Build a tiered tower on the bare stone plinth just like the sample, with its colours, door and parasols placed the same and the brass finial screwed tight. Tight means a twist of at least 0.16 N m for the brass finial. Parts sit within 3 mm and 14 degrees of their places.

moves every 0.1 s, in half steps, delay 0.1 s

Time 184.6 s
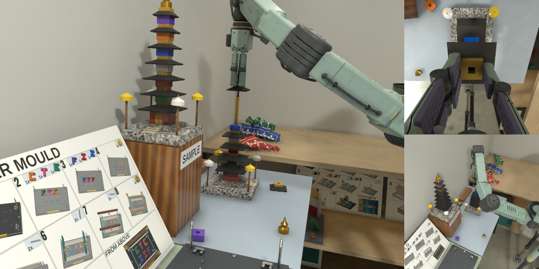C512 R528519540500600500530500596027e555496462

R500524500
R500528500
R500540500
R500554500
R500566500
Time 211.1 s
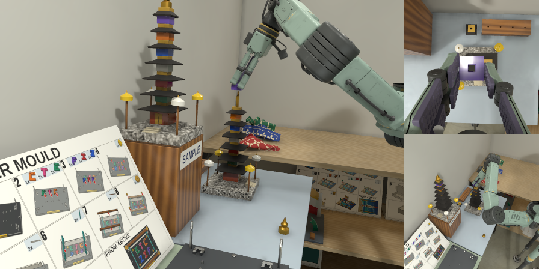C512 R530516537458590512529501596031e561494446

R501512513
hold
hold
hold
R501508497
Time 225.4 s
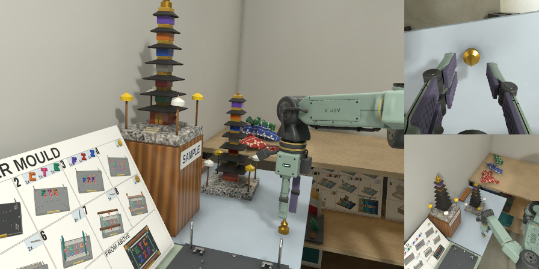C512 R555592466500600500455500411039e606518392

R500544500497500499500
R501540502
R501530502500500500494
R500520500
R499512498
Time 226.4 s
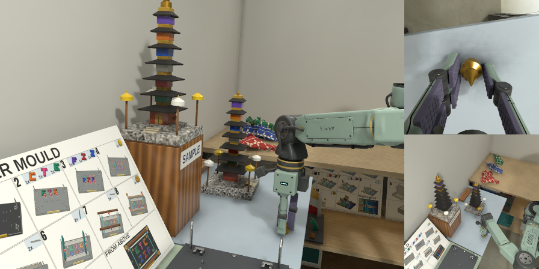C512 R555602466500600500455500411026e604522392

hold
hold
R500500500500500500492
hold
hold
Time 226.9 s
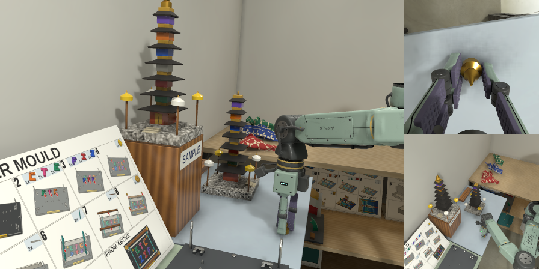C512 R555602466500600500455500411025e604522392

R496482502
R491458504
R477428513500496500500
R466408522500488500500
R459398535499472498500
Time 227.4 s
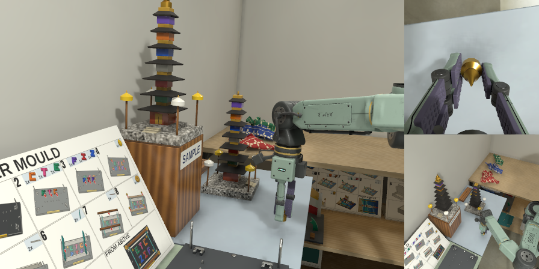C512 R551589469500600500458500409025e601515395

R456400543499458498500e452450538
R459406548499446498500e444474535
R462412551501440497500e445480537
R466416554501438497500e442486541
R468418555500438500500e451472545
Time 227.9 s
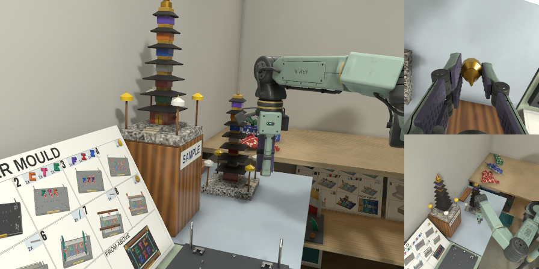C512 R541564481502600500504500400025e588507405

R473422559500440500500e452470549
R473420564500438500500e452468553
R474424567500438500500e449476557
R476428567500440500500e455472559
R479426572501440502500e456474565
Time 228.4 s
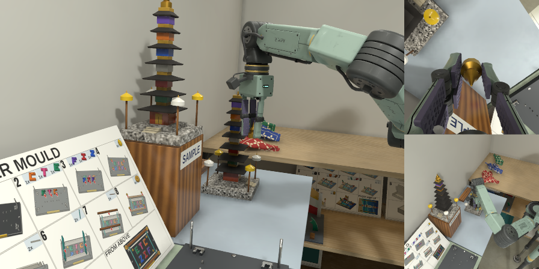C512 R534544498502600501556500417025e575499419

R481430573499440503500e457476569
R483434577498440501500e455482574
R485436580498442501500e461474578
R487434590499446503500e458478590
R490438595499456503500e468474597
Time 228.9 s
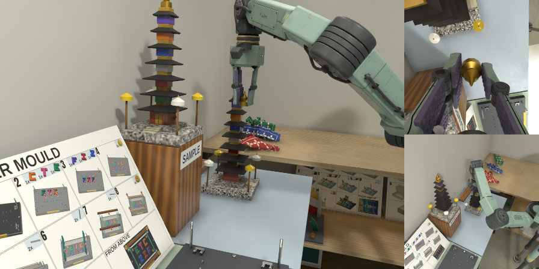C512 R530526518501600500590500457025e564493440

R490448602501470502500
R492464596500484500500
R497492568
R498514538501500502500
R497516512
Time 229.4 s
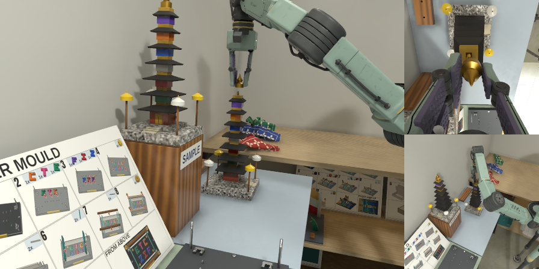C512 R528519539500600500596500471025e560488460

R499506503
hold
hold
hold
R499504498
R501506497
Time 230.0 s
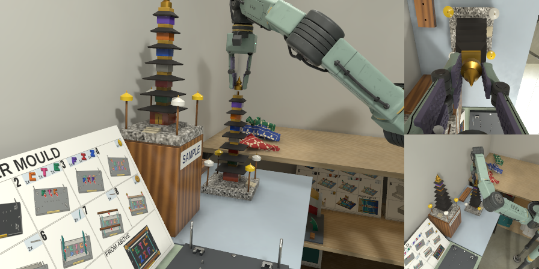C512 R528520539500600500595500470025e560489459

R501508497
R499508498
R499510498
R500514500
R498500501
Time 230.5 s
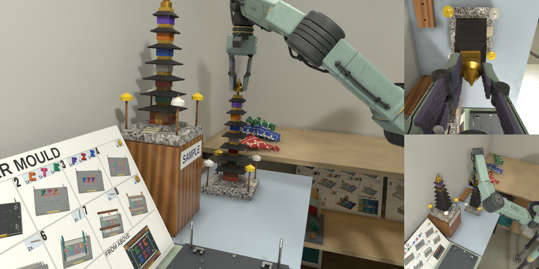C512 R528521539500600501595501470025e560489458

hold
R500500500
hold
hold
hold
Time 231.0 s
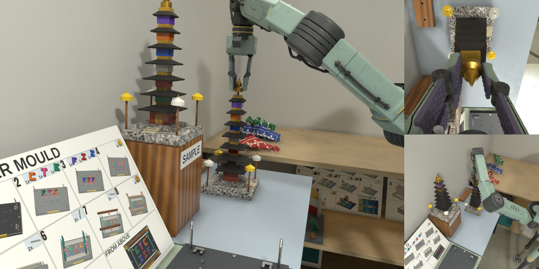C512 R528521539500600500595500470025e560489459

hold
R500498500
R500496500
R499496503
R500498504498500501500
R499502503
R500504500
R500508500
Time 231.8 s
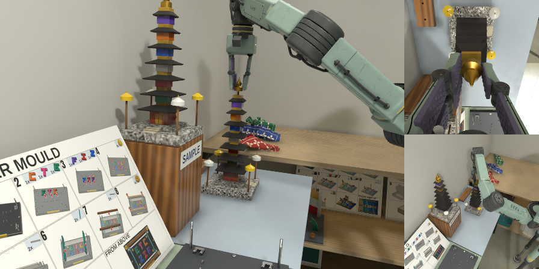C512 R528521539500600500595500470025e560489460

R500510500
R500508500
R500504500
R500502500
R500504500
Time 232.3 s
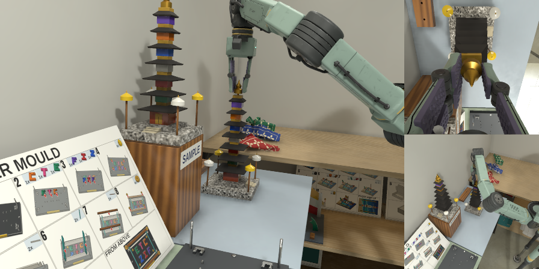C512 R528523539500600500595500470025e559489459

hold
hold
R500502500500526500505
R497502499500556500500
R497502499500586500500
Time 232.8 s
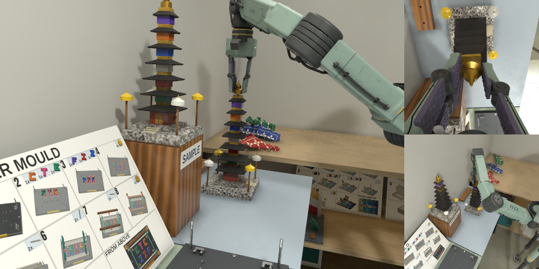C512 R528523539500600500588500453025e558491459

R498502501500602500500
R498502501500610500500
R498502501500612500500
R498502501500612500500e478538510
R498502501500612500500e487522506
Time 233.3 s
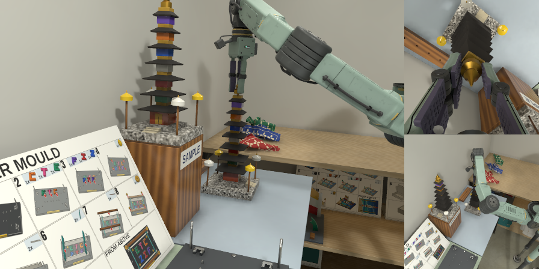C512 R528523540500600500510500401025e553499461

R498502501500610500500e496506502
R498502501500610500500e498504501
R498502501500614500500e500500500
R499502503500614500500
R499502503500612500500e501496502
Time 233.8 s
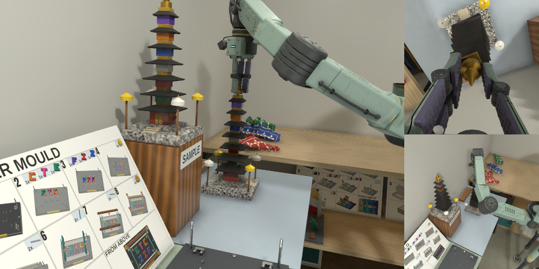C512 R528523540500600500421500438025e552501462

R499502503500612500500
R499502503500612500500e502498499
R499502503500612500500e502498499
R501502502500610500500e498502501
R501502502500610500500e500498500
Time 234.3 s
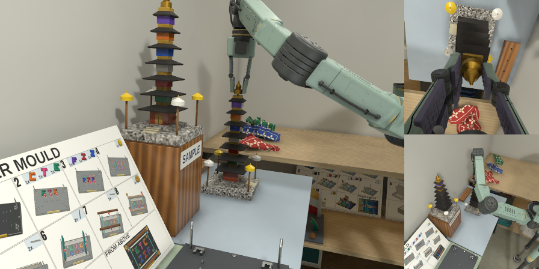C512 R528523540500600500406500535025e552501462

R501502502500610500500
R501502502500612500500e502498499
R501502502499612498500
R501502502500614500500e502498499
R500502500500612500500e501498497
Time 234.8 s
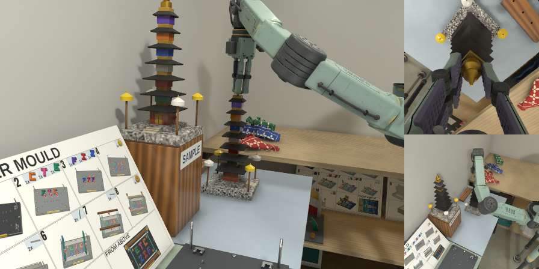C512 R528523540500600500480500598025e552501462

R500502500500612500500e503492496
R500502500500612500500e502496499
R500502500500608500500
R500502500500592500500
R500502500500574500500
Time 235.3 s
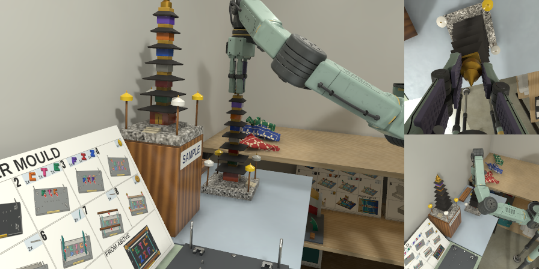C512 R528523540500600500569500572025e552502462

R500502500500540500500
hold
R500502500500502500500
hold
R500502500500500500515
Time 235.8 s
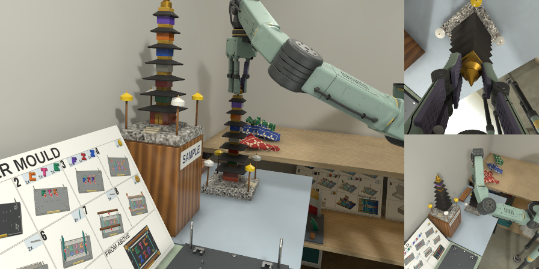C512 R528523540500600500581500558025e551504462

R500502500500498500509
R500502500
hold
R500500500500496500500
R500500500500472500500
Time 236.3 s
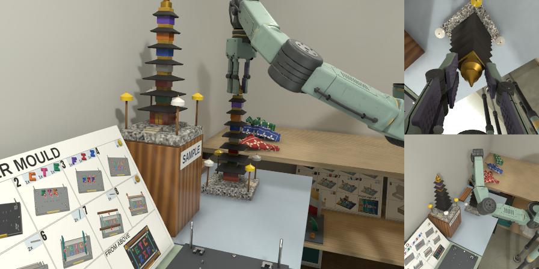C512 R528524539500600500580500560034e551504462

R500500500500442500500
R501500502500412500500
R501500502500390500500e518464491
R501500502500382500500
R500498500500380500500
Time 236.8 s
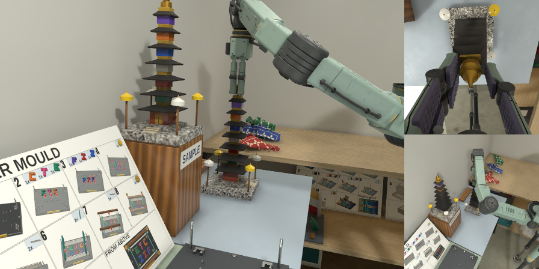C512 R528524540500600500513500599034e554497460

R498498501500382500500
R498500501500380500500
R498500501500382500500e508486498
R498500501501384502500e497504499
R498500501500380500500e498502501
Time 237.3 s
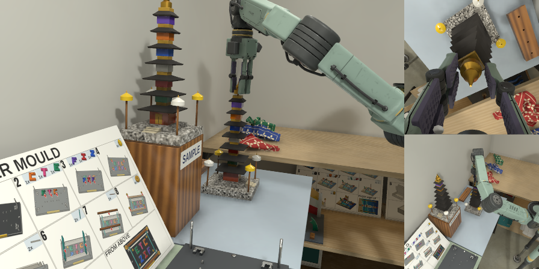C512 R528524540500600500419500559034e557492460

R500500500500380500500e500498500
R499500498500380500500e504496498
R499500498501382502500e499504498
R497500499500380500500e500500500
R500500500500380500500e498502501
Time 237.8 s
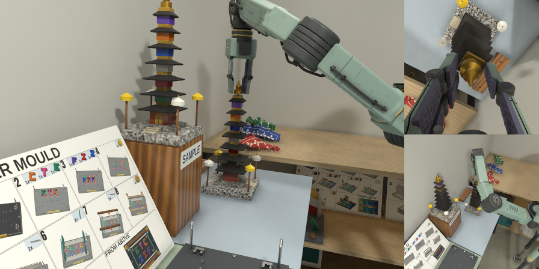C512 R528524540500600500410500456034e558492460

R499500498500382500500e502496499
R499500498500380500500e499500498
R499498498500380500500e499500498
R502500499500382500500e500502500
R502500499500382500500e498504501
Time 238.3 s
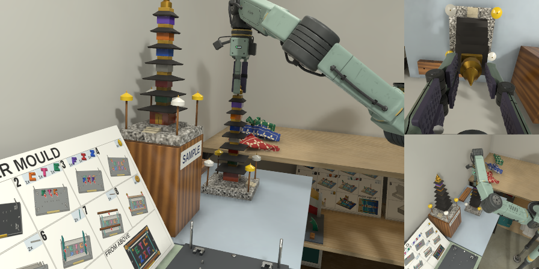C512 R528524539500600500497500400034e558492459

R502500499500386500500e502498499
R502500499500398500500e499500498
R502500499500424500500e496506500
R500500500500456500500
R498500501500484500500
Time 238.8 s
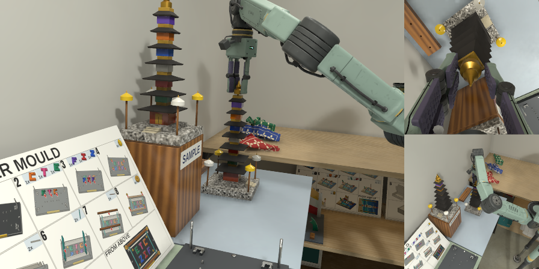C512 R528524539500600500568500427034e557492459

hold
R500500500
hold
hold
R501498502500500500487
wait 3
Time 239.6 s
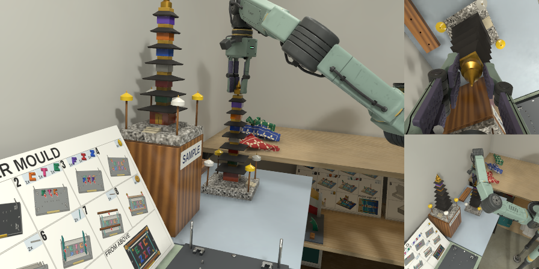C512 R528523539500600500569500427026e557492459

hold
hold
R500500500500504500494
R500500500500528500500
R500500500500556500500
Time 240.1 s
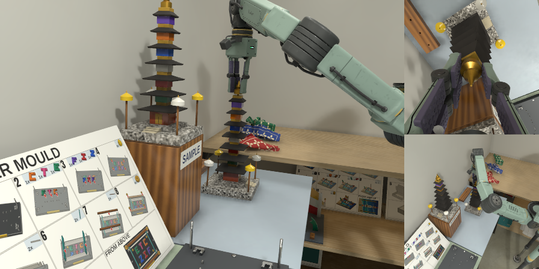C512 R528523539500600500563500422025e557493460

R500500500500582500500
R500500500500600500500
R500500500500610500500
R500500500500612500500
R500500500500610500500e493514503
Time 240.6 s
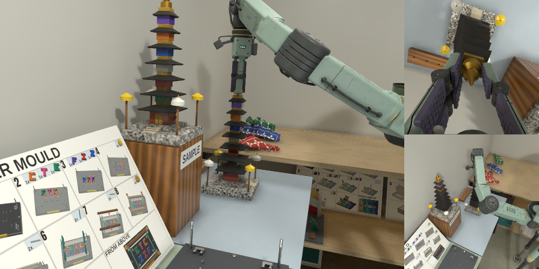C512 R528523540500600500479500402025e553499461

R500500500500610500500
R502500499500614500500e498502501
R502502499499612498500e502498499
R502502499499612498500e504492498
R502502499499610498500e502498499
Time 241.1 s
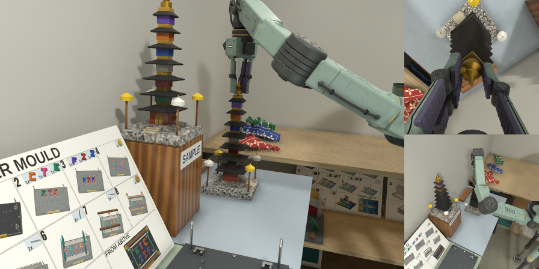C512 R528523540500600500406499466025e553500461

R501502497499610498500e497504499
R501502497499610498500e500500500
R501502497499614498500
R501502497499612498500e502498499
R499502498499612498500
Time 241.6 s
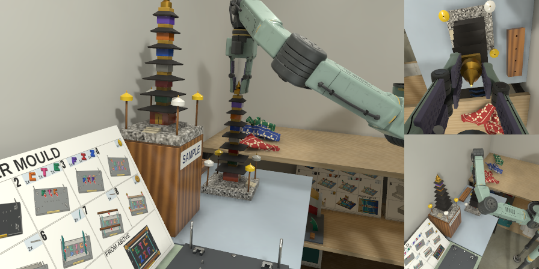C512 R528523540500600500421499562025e553500461

R499502498497610499500e502498499
R499502498498612501500e500498500
R499502498498610501500e498502501
R499502498497612499500e501498502
R499502498497610499500
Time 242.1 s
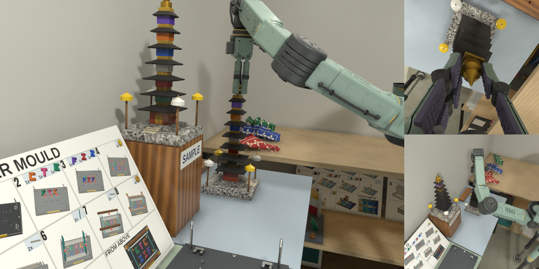C512 R528523540500600500511500599025e553500461

R499502498497610499500e502498499
R499502498498604501500e502496499
R499502498498576501500
R497502499498542501500
R497502499498526501500
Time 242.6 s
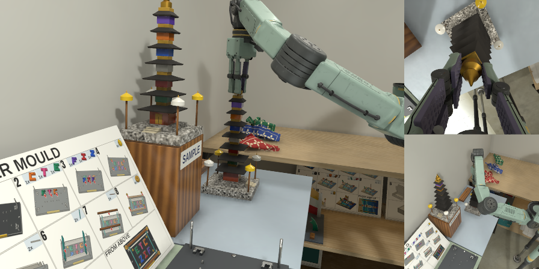C512 R528524540500600500576500564025e552501462

R497502499500522500500
R497502499500520500500
R497502499498520501500
hold
hold
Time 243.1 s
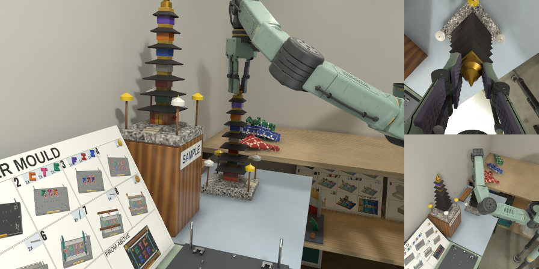C512 R528524540500600500587500550025e551503462

hold
R500500500500500500500
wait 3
R500500500500500500515
R500500500500500500509
hold
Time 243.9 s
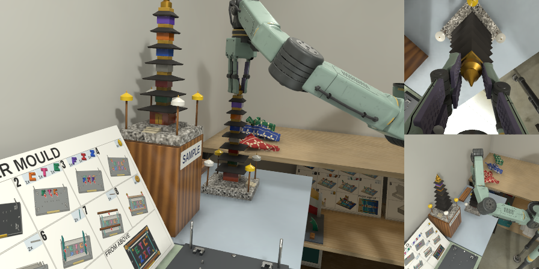C512 R528524540500600500587500550033e551503462

R500500500
R500500500500490500500
R500500500500464500500
R500500500498436501500
R498500501499410503500
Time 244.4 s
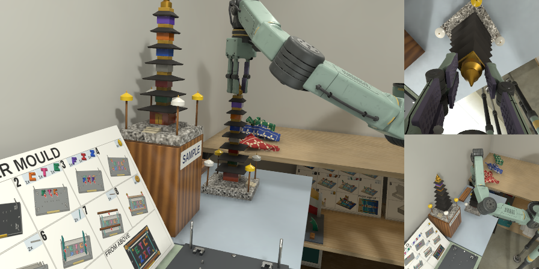C512 R528524539500600499572500569034e552501462

R498500501501396502500
R499500498502392499500
R499500498502390499500
R500500500500386500500e523462492
R502500499500390500500
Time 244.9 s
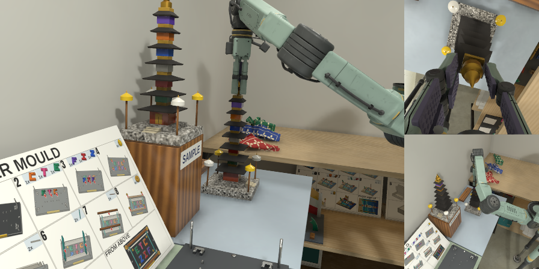C512 R528524540500600500483500598034e556493460

R500500500501388502500e510486498
R500500500501388502500e496508500
R500500500500390500500e496506502
R500500500500388500500e500500500
R500500500500388500500e502498499
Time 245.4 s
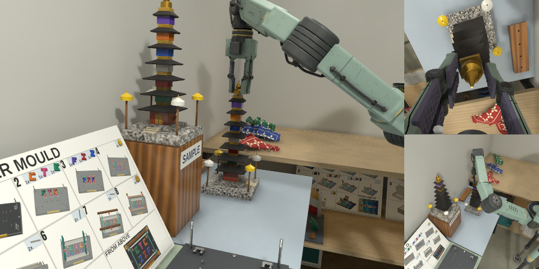C512 R528524539500600499407500537034e558492459

R500500500500388500500e500500500
R500500500501386502500e502498499
R501500502501388502500e500500500
R500500500500388500500e502498499
R500500500500388500500e496506500
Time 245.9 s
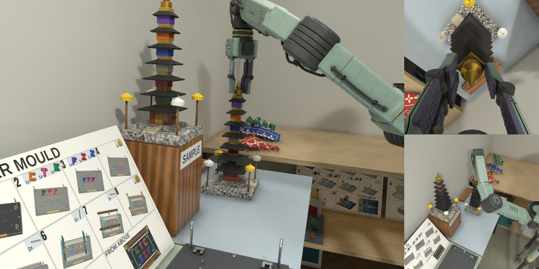C512 R528524540500600500420500440035e558491459

R500500500500390500500
R500500500500386500500e498502501
R500498500501388502500e502500499
R500500500501386502500e497506499
R500500500500390500500
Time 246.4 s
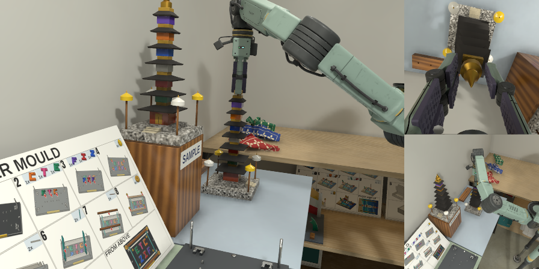C512 R528524539499600500508500400035e558492459

R500500500500394500500e498502501
R500500500500410500500e496504502
R500502500502436499487
R500500500500468500500
R500498500500490500500
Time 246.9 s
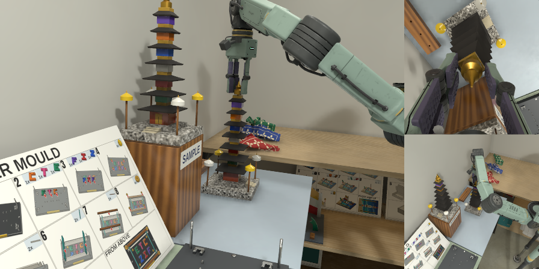C512 R528524539500600500569500427031e558491459

R500500500
hold
hold
R500500500500510500494
R500500500500536500500
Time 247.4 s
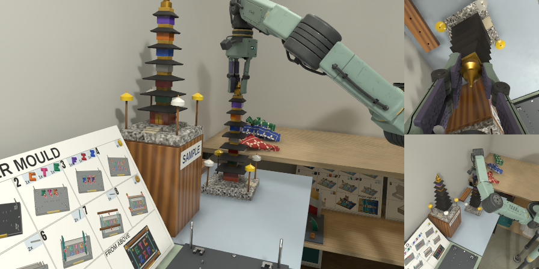C512 R528524539500600500568500426026e558491459

R500500500500564500500
R500500500500588500500
R500502500500604500500
R500502500500612500500
R500502500500610500500
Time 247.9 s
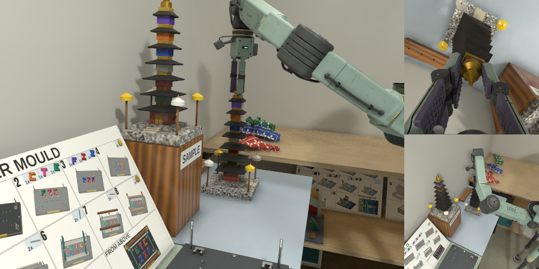C512 R528524539500600500495500400025e554497460

R500502500500612500500e488522508
R500502500500612500500e494510505
R500502500499610498500e496506502
R500502500499612498500e500498500
R500502500500614500500
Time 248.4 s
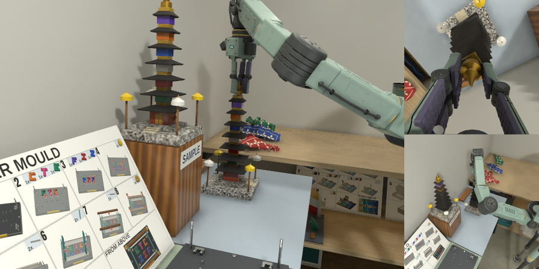C512 R528524540500600500413500451025e553500461

R502502499500612500500e502498499
R500502500499612498500
R502502499499612498500e502498499
R502502499500612500500e501496497
R501502497500610500500e498502501
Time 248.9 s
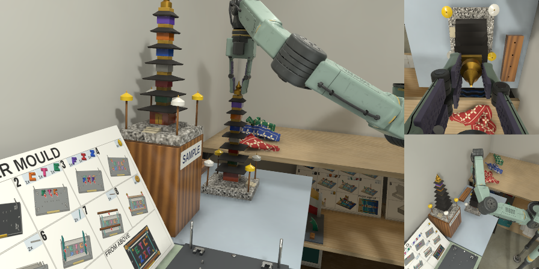C512 R528524540500600500413499549025e553500461

R499502498497610499500e500500500
R499502498497612499500e502498499
R499502498500610500500e502494499
R499502498499612498500
R499502498498612501500e502496499
